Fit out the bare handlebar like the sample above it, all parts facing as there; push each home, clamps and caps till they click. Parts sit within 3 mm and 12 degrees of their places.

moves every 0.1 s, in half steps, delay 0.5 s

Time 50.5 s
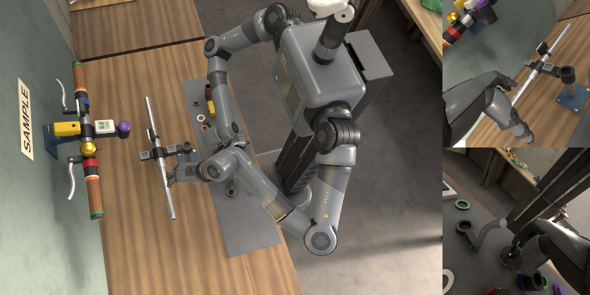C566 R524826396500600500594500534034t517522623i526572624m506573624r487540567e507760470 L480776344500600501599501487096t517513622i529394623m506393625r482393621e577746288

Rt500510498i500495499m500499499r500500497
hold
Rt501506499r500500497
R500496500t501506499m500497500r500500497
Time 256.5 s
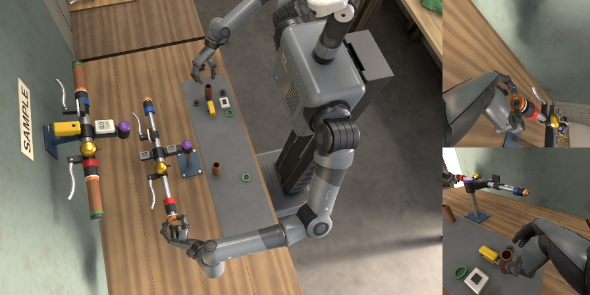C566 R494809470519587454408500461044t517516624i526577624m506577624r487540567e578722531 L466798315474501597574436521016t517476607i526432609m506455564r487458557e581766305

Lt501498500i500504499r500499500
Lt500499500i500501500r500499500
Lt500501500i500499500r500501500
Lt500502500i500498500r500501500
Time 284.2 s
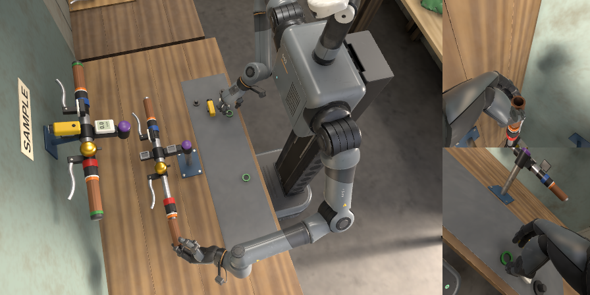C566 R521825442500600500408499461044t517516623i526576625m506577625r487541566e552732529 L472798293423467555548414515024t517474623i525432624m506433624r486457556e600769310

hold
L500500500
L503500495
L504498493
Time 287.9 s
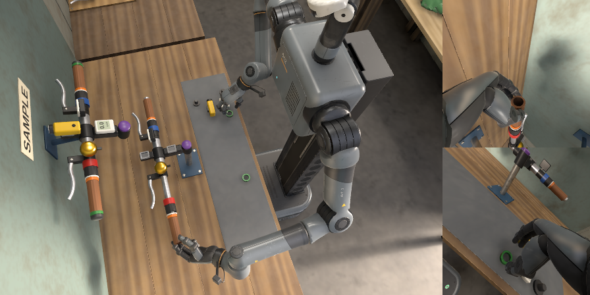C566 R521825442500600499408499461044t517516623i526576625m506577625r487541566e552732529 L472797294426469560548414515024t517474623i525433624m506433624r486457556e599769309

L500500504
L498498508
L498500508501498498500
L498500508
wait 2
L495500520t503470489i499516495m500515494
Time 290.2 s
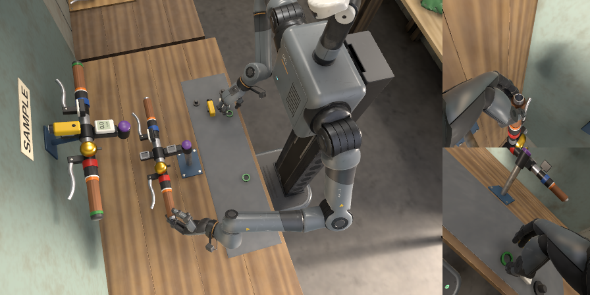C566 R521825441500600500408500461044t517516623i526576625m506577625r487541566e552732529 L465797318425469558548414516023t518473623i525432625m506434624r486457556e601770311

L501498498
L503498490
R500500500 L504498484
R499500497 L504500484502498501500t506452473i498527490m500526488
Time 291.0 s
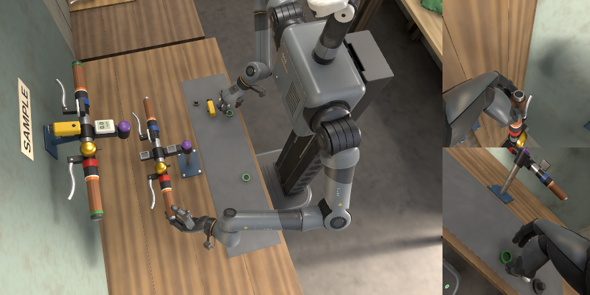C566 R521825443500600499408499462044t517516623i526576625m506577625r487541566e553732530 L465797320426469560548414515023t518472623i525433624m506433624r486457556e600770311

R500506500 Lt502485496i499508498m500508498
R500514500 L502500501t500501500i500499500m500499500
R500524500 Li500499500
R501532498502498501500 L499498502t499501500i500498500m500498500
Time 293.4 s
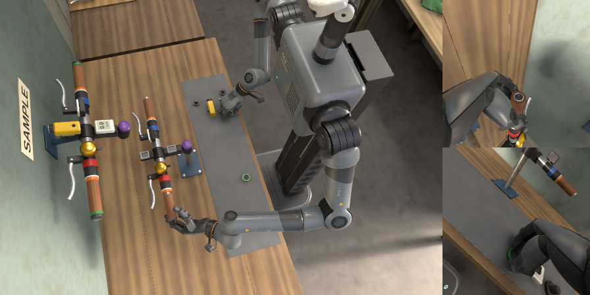C566 R521834442499600500408499460028t517521624i525564625m506567625r487541566e554739527 L465797318426468559548414515045t517484623i526423625m506423625r487460567e600770311

R496482507501502498500m500495498r500500497 L523512499498502499500
R492470514500504496500 L537514500497502501500t500498500i500503500m500503500
R482460531496506491500r500500497 L551512515492506502500t500495500i500505500m500505500
R470452549495508488500 L559508534485510503500m500505500
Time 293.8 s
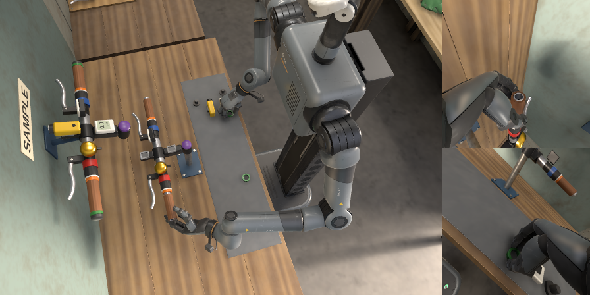C566 R521834442499600500408499460027t516522624i525564625m506566625r487541564e554739527 L466797318426468559548414515045t517484623i526423625m506423625r487460567e600770311

R453448567494514483500 L562502556477516503500t500496500i500505500m500505500
R438450580493520480500r500501498 L563498575469522506500t500496500i500505500m500505500
R428452579495524481500 L558498588467528506500m500503500
R422454568496526482500 L551500596464532507500t500496500i500502500
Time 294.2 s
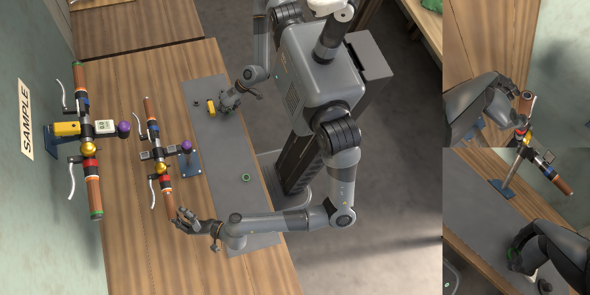C566 R520830444502600500407502462027t516522624i525564625m506566625r487541561e553736528 L472800319427470561549414515042t517483623i526424625m506424625r487460567e604770312

R420458556499528486500r500501498 L542502595464536507500i500502500m500502500r500500499
R421462545500530488500 L535504596464536507500t500499500i500500499m500501500r500500499
R421468533497534489500 L528506596464536507500i500499500r500499500
R417472524495536493500 L521506597466538508500i500499500m500499500r500500501
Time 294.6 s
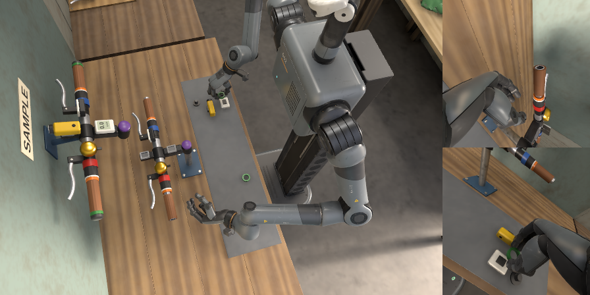C566 R509818459515599494404513474027t516522624i525564625m506566624r487541558e547711531 L486800333437481575554420525031t517478623i526430625m506431625r487460567e616767313

R411474514492536493500 L515506596466538508500
R407474505487538490500 L510506595465536510500
R406474495481538489500 L506506598465536512500
R408474487474536490500 L504506599465538512500
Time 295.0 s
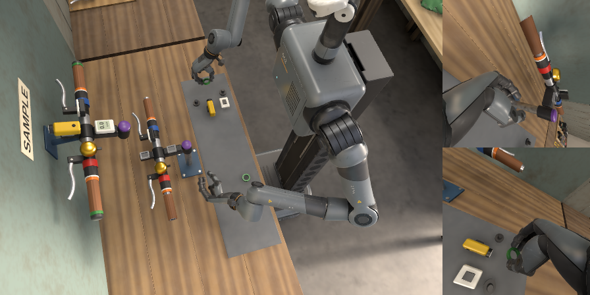C566 R491809470524596488403523495027t516522624i525564625m506566624r486542556e542694528 L496802355460502592565431530026t517475623i525432624m506432625r487460566e620764312

R414476481467530488500 L500506601464538514500
R421476478465524489500 L496508604465536517500
R431478475461518487500 L493508606467536518500
R439482474460512486500 L490508607467538518500
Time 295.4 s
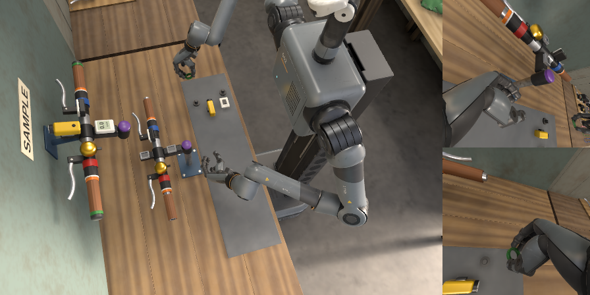C566 R471803472525593472407531520027t516522624i525564625m506566624r486542556e540697528 L500804377486526595578444527028t517475623i525431625m506431625r487460567e614767313

R447486472458508485500e465540485 L485510607466538520500
R453486469458504485500 L481514606467536522500
R457490466455502486500 L476516606467538525500
R461496464452502484500 L472520606469538526500e397496556
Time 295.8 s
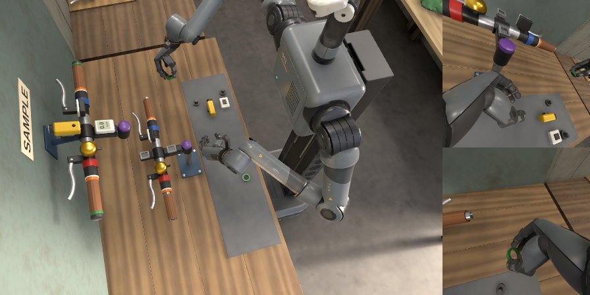C566 R452797467524580445416545529027t516522624i525564625m506566624r486542556e534706527 L500807400508551586590459516028t517475623i525431625m506431625r487460567e601775319

R465506460451504486500 L464528604471536527500e398486562
R472512456451506488500 L458534598475536527500
R478520458457508491500 L456534585479534525500
R482524462462510494500 L458532570484528521500
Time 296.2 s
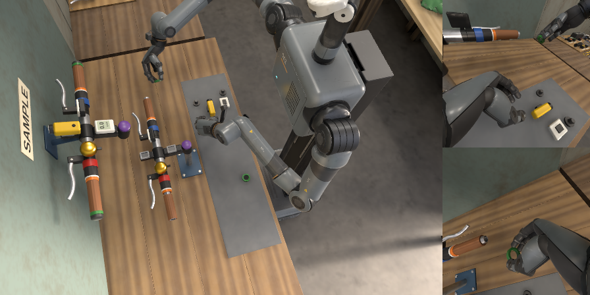C566 R441792459529555422423562515027t516522624i525564625m506566624r486542556e527716524 L497810423520573565597476497028t517475623i525431625m506431625r487460567e581780328

R489518471472508496500 L469524547489518515500
R495512481485506498500 L481514526495510509500
R499504490493504501500 L491508511500506504500
hold
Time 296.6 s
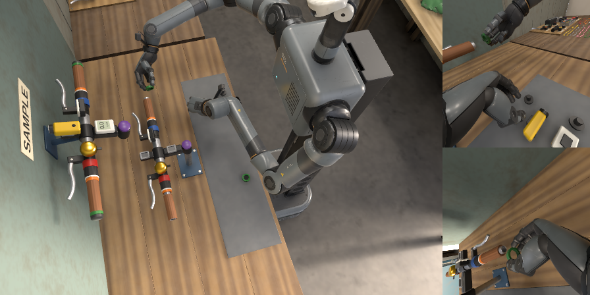C566 R434793450530519407430571492027t516522624i525564625m506566624r486542556e520733516 L489817445519589541596493472028t517475623i525431625m506431625r487460567e558778342

R501500498
hold
hold
hold
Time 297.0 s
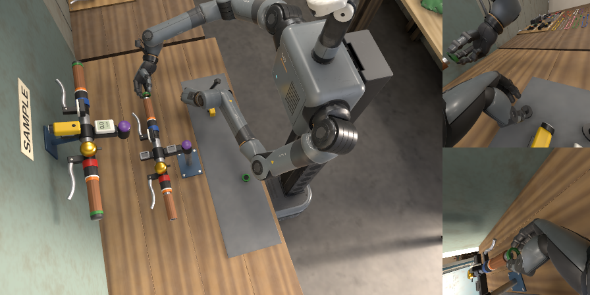C566 R431796444525501403431570483027t516522624i525564625m506566624r486542556e519744510 L482822454514594531592499460028t517475623i525431625m506431625r487460567e548773353

L500500500
hold
hold
hold
R499500497498498499500
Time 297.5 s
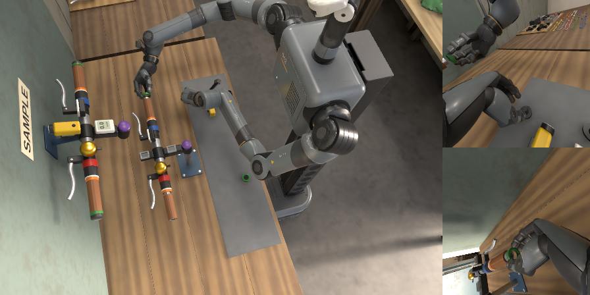C566 R431796444525501403431570483027t516522624i525564625m506566624r486542556e519744509 L482822454514594532591500459028t517475623i525431625m506431625r487460567e548773353

R498500495
R498500492497498501500
R499500490497496501500
R501498489
R502500488
R504500489
R504500489
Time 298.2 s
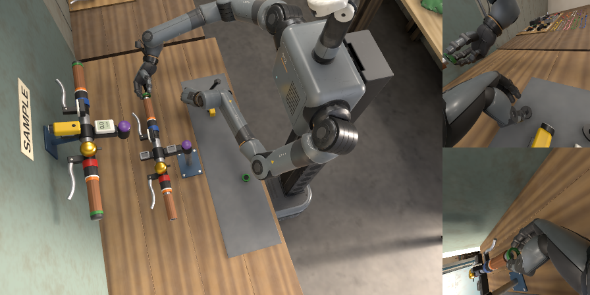C566 R431796444526500403431570482027t516522624i525564625m506566624r486542556e518745509 L482822454514594532591500459028t517475623i525431625m506431625r487460567e548773353

R502500492
R502500492
hold
hold
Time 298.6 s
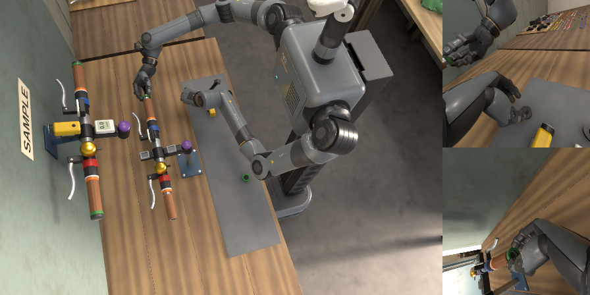C566 R431796441527499404431570480027t516522624i525564625m506566624r486542556e517745507 L482822454514594532591500459028t517475623i525431625m506431625r487460567e548773353

hold
hold
hold
R502498497
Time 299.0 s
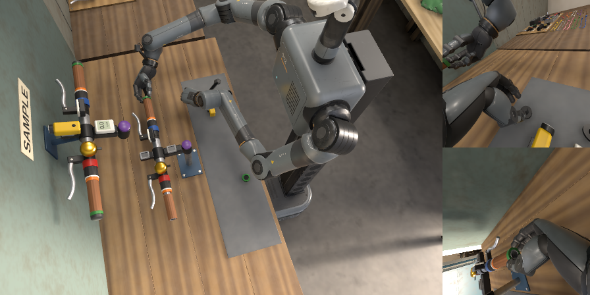C566 R431796439527499404431570480027t516522624i525564625m506566624r486542556e518746507 L482822454514594532591500459028t517475623i525431625m506431625r487460567e548773353

hold
hold
hold
hold
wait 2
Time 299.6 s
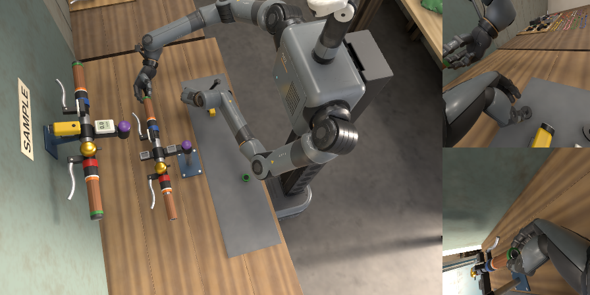C566 R432796439527499404431570480026t516522624i525564625m506566624r486542556e518746508 L482822454514594532591500459028t517475623i525431625m506431625r487460567e548773353

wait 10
Rt501509499 L502506501
Rt501504499i500498499m500498499 L502512501
Rt500499500i500501500m500501500 L504522505
L505530507e494496506
R501500498t500499500i500502500m500502500 L505532507e484490500
Rt500498500i500502500m500502500 L502528505e482490499
Rt500496500i500504500m500504500 L501518503e487492499
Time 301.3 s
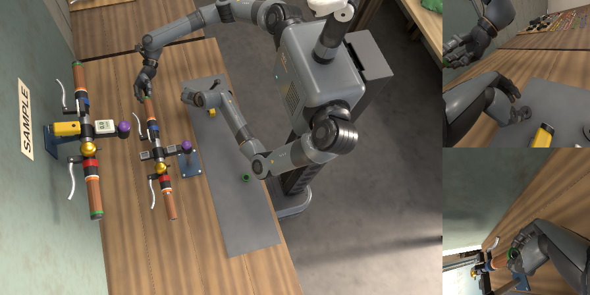C566 R432796439527499404431570480027t516522624i525564625m506566624r486542556e518746508 L482823454514594532591500459028t517475623i525431625m506431625r487460567e548773354

Rt500493500i501511500m500508500r500499505 L501508503t500497500i500502500m500503500e489492499
Rt500496500r500497506 Lt500495500i500505500m500505500e494494499
Rt500499500r500498508 L502500501m500505500
Rt500502500i500502500 Lt499496500i500505500m500505500
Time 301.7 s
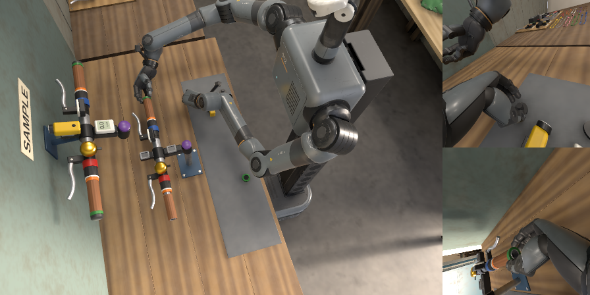C566 R432796439527499404431570480030t517520624i525566625m506568624r486542556e518746507 L483830456514594532591500459028t517475623i525431625m506431625r487460567e547772355

Rr500500504 Lt499496500i500505500m500505500
Lt500501500i500505500m500501500
Rr500500502 Li500505500m500500499
Li500505500
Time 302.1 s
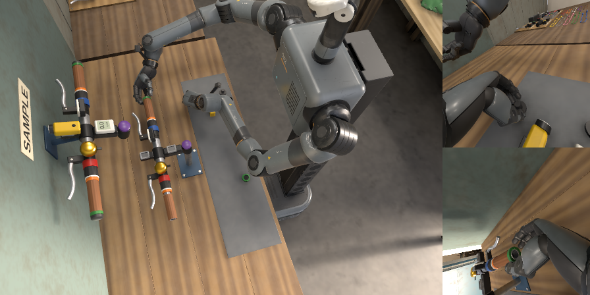C566 R432796439527499404431570480044t516515624i526576625m506575624r487540561e518746507 L483832457514594532591500459021t517472623i525434625m506435625r487460567e544770355

Li500505500
Li499505500
Lt501491498i500504498m500503499r500500499
Lt501484496i500506497m500506498r500500497
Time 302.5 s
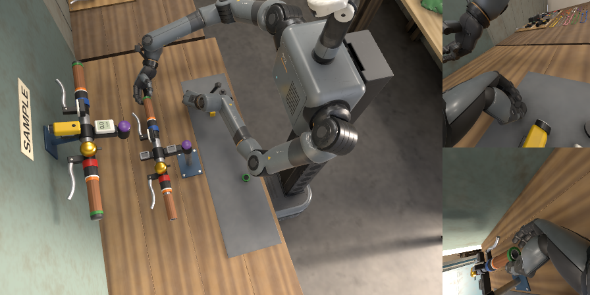C566 R432796439527499404431570480043t517517624i526577625m506576624r487540566e518746507 L483832457514594532591500459016t517471624i525440625m506437625r487460567e544770355

Lt501486497i500504498
L500496500t501487497i499507498r500500497
L500492500t502486496i499510496m500504499r500500497
L499480497502498501500t503486496i499512495m500504499r500500497
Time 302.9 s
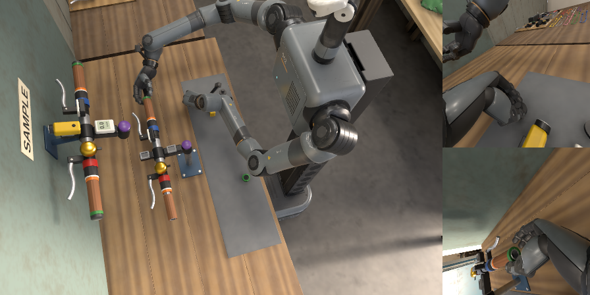C566 R432796439527499404431570480043t517517624i526577625m506576624r487540567e518746507 L483832457514594532591500459016t517473624i524444625m506437624r487460567e544770355

L500466491504496500500i499513495r500500497
R498498503 L501450478513494498500t503484495i499514495m500505498r500500497
R499498511498500499500 L501438466523492497500t504483494m500505498e513506441
R502494522496500495500 L501430450528488495500t504482494i499514495m500506498r500499497e524508429
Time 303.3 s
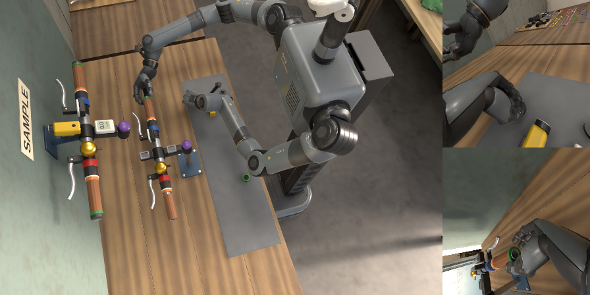C566 R432796439527499404431570480043t517517624i526577625m506576624r487540567e518746507 L483831457514594532591500459009t516467623i524442625m506442623r487460564e544770355

R507488532493500492500t500499500m500501500 L497422441533484494500t505479493i499515494m500507497e538512425
R522476542487498486500 L496422438536482493500t505477491i499517493m500508496e545510429
R538468547481496477500 L496422438536482493500r500499499
R554466542474496469500e537504523 L495422440535482495500
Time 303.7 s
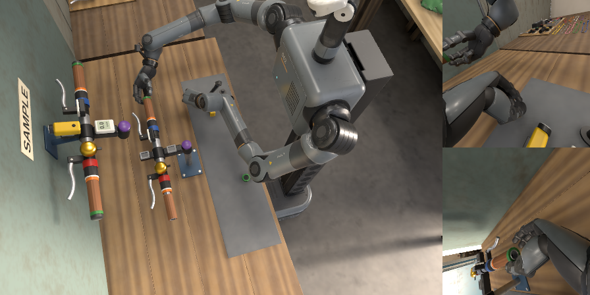C566 R431796440527499404432570480043t517517624i526577625m506576624r487540567e518746507 L483822454514591539593502463008t516467623i524443625m506443623r487460560e545771350

R569470528469496466500e554524522 L494426441533484494500r500499499
R578476512469496466500e567534520 L495426444533484491500
R582482494470498464500i500501500e573538514 L496428447531484490500
R583490476470500464500e580546504 L496436450526486492500
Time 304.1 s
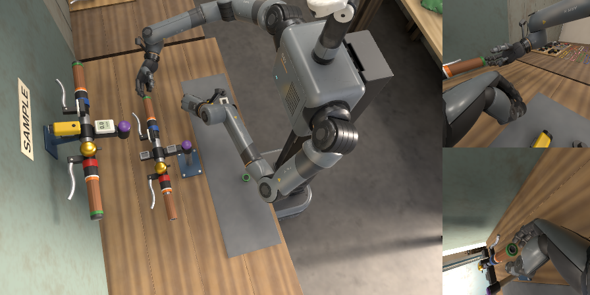C566 R435792447528489404438574474044t517516624i526577625m506577624r487540567e519745509 L482805441511577562597506476007t516467623i524443625m506443623r487459558e553773334

R584496465469500466500e586556491 L499446458521488491500t505480493i499516494m500507497r500499500
R583504451470498467500e586562475 L501464470516492493500t505479492i499517493m500508496
R579512442471496465500e578554468 L499480481509496496500t504485496i499514495m500505498
R570516438475494467500e554536473 L498490492504498498500t504485495
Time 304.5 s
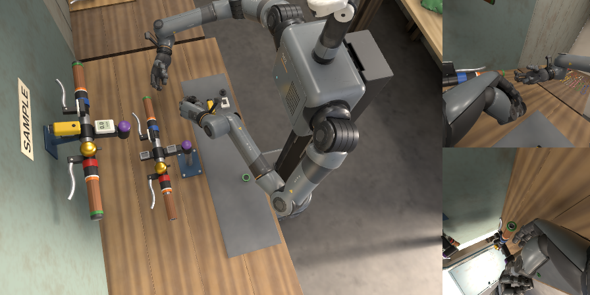C566 R450785452523462411459580455044t517516624i526577625m506577624r487540567e531748515 L481787429505559581599505490007t516467623i524443625m506443623r486458557e563774323

R556518442480494470500e534524480 L499498497
R538516457487494479500e522518482 Li499513495
R522512473493494489500e514516483
R511506485e511514485 L500500500
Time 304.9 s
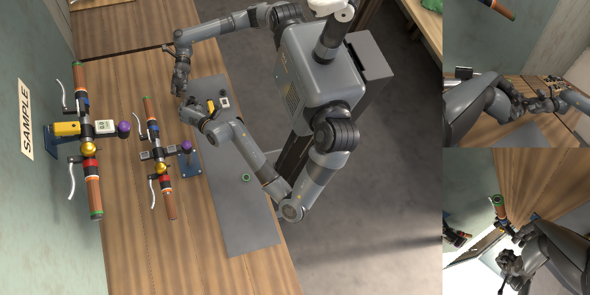C566 R468784444510438422481576437045t517516624i526578625m506577624r487540567e550759514 L481776421501546589600500499007t516467623i524443625m506443623r486457557e569773318

R503502495499500497500e509510489
hold
hold
R500500500
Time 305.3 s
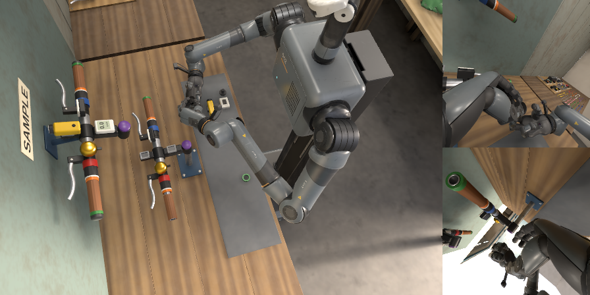C566 R479787433500427431498569427045t517516624i526578625m506577624r487540567e559766509 L481776420501546589600499499008t517467623i524443625m506443623r486457557e570773317

hold
hold
R501498498
R503494495499498502500
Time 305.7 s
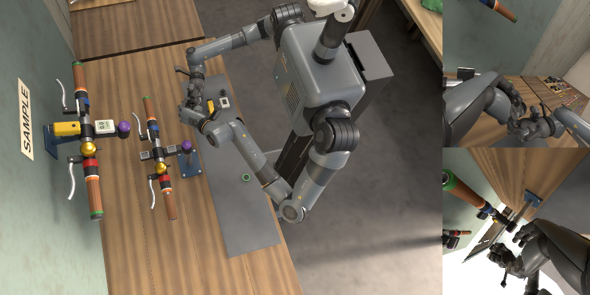C566 R479788432499427432500568427045t517516624i526578625m506577624r487540567e561768506 L481776420501546589600499499008t517467623i524443625m506443623r486457557e570773317

R503486490
R502480485
R502478480
R503478479499498502500
R501480482
R499484486
R500490491
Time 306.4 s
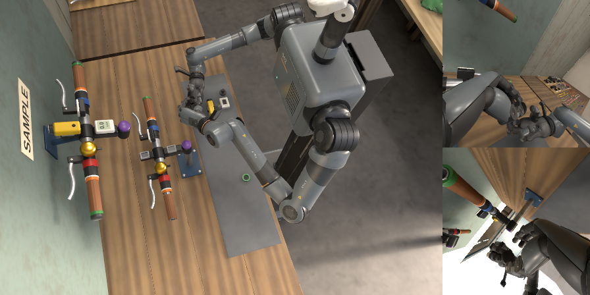C566 R480786431500427432500568427045t517516624i526578625m506577624r487540567e561768506 L481776420501546589600499499008t517467623i524443625m506443623r486457557e570773317

R501494494
hold
hold
Rt500503500i500496500m500498500
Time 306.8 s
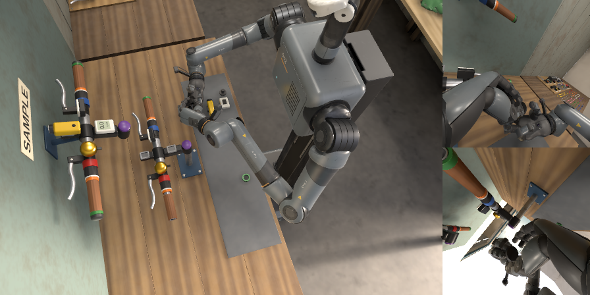C566 R480782427501426433500567426045t517516624i526578625m506577624r487540567e561768507 L481776420501546589600499499008t517467623i524443625m506443623r486457557e570773317

Rt500505500i499494500m500495500
Rt500506500
Rt500505500i499494500m500495500
Rt500505500i499494500m500495500
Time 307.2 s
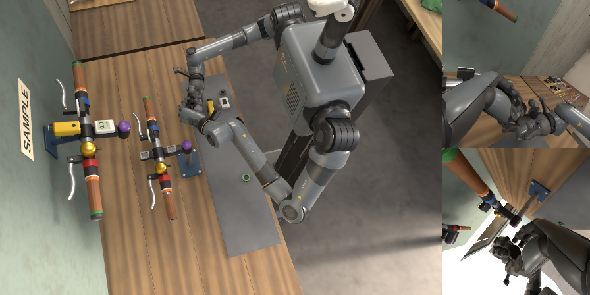C566 R480780425501426432500568426045t517516624i526578625m506577624r487540567e561768507 L481776420501546589600499499008t517467623i524443625m506443623r486457557e570773317

Rt500504500i499494500
Rt500505500i499493500m500495501
Rt500500499i500498499m500495500
Ri500499499m500495500
Rt501505499i500494499m500499499
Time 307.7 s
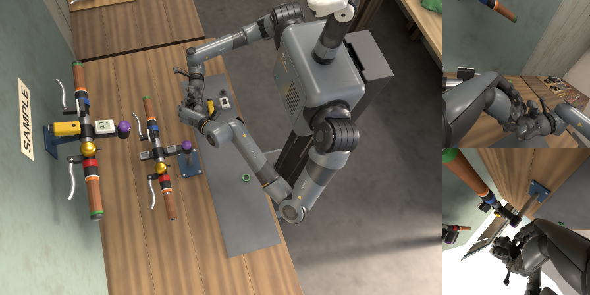C566 R480780425501426433500568426034t517521624i526571625m506572624r487540567e561768507 L481776420501546589600499499008t517467623i524443625m506443623r486457557e570773317

Rt501511499i499492499m500498499r500500498
Rt501513498i499491498m500497498r500500497 Li499514494m500505497
hold
Rr500500497
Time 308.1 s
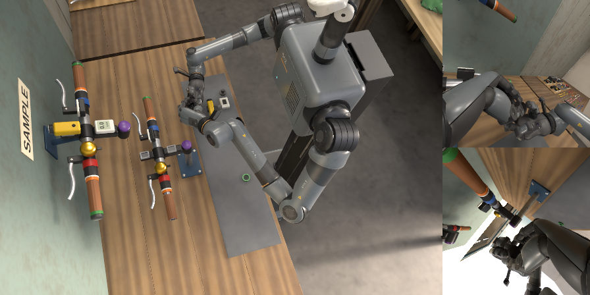C566 R480780425501426432500568426028t516522624i525568625m506567625r487540567e561768507 L481775420501546589600499499008t517467623i524443625m506443623r486457557e570773317

Rm500496499r500500497 Lt504482494i499514494
Ri499491498
Rt501512498r500500497 Lt504481494i499515494m500506497
hold
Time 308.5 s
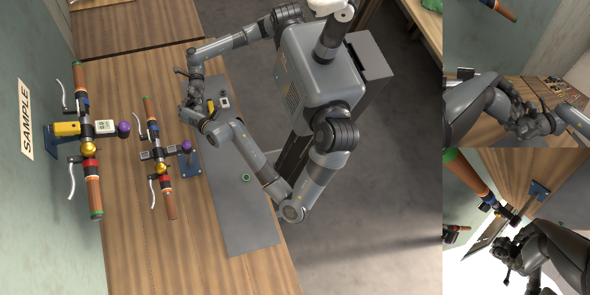C566 R480780425501426432500568426026t517524624i525567625m506566625r487540565e561768507 L481776420501546589600499499008t517468623i524443625m506444623r486457557e570773317

Rt501512497m500495498r500500497 Lt505480494
Rr500501497 Lt505480493
R499500502t501513497i499490497
Li499516493
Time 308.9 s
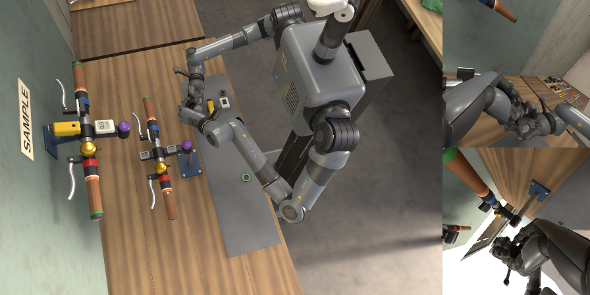C566 R480780425501426432500568426026t516524624i525567625m506567625r487540561e561768507 L481776420501546589600499499008t517468623i524443625m506444623r486457557e570773317

Rr500501499
Rt501514497i499489498m500494498r500502499 Lt505478492i499517493m500508496
Lt505477492
Ri499489497 Lt502488497i499509497m500504498
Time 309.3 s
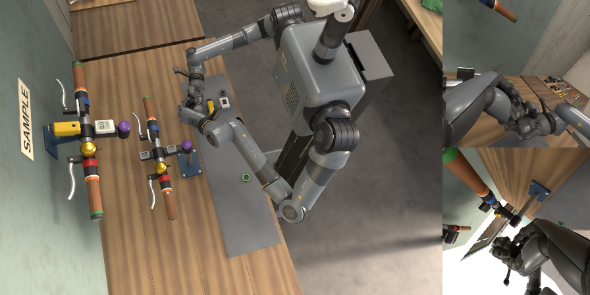C566 R480780425501426432500568426026t516524624i525567625m506566624r487541558e561768507 L481776420501546589600499499008t517468623i524443625m506444623r486457557e570773317

Lt500500499i500501500m500500501
Lt500501500i500499500m500499500
Lt500502500i500499500m500498500
Lt501502500i500498499m500497499
Lt501502500i500498500m500497500
Lt500507500i501488499m500489501r500502504
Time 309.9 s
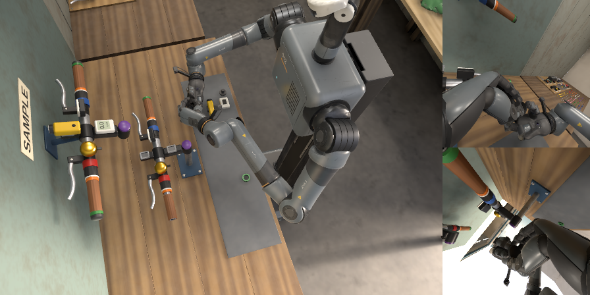C566 R480780425501426432500568426026t516524624i525567626m506566624r486543556e561768507 L481776420501546589600499499008t517468623i524443625m506443623r486457557e570773317

Lt500507500i501487499m500486501r500503506
Lt500505500i501491499m500485501r500503507
Rt503515497 Lm500495501r500501505
Lm500501501r500500504
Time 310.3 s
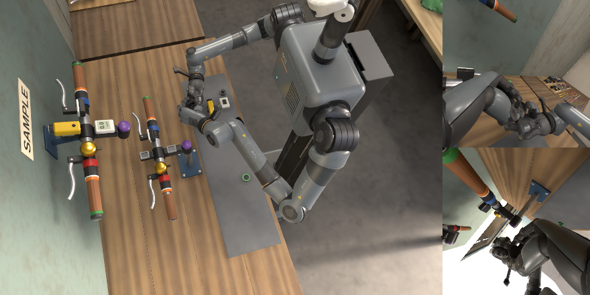C566 R480780425501426432500568426026t516524624i525567625m506566624r486543556e561768507 L481776420501546589600499499012t517470623i525441625m506442623r486457557e570773317

Li500501500
Lr500500502
hold
R497500505502500501500 L499498497
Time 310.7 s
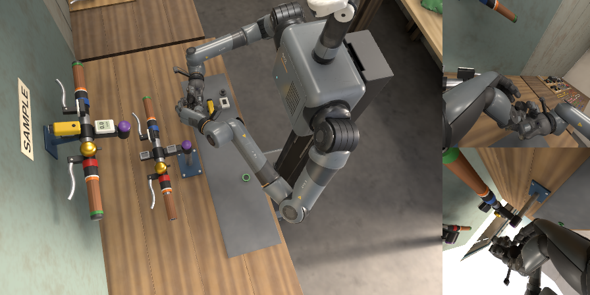C566 R480780425501426432500568426026t515524624i525566625m506566624r486543556e561768507 L481776420501546589600499499032t517477623i526429624m506428624r487460562e570773317

R489502515505500503500 L499496493
R476506530510500503500 L501492487
R460510546516500504500 L501488482499504502500
R446516559523500508500 L503488486495512504500t500506500i501494500m500494500
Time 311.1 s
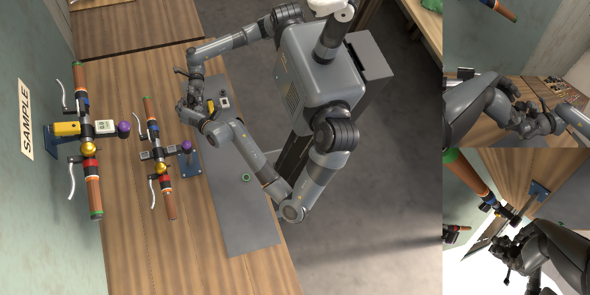C566 R480780425501426433500567426026t516524624i525566625m506566624r486543556e561768507 L481776420501546589600499499031t517477623i526430624m506429625r487460566e570773317

R433522565528498511500 L506492497491520508500t500512500i501488500m500488500
R424526565533498512500 L509500512487528511500t500517500i502483500m500484500
R418528559536498514500 L512510528482538515500t500518500i502482500m500482500
R418530552539496516500 L513522537479542516500t500519500i502482500m500482500
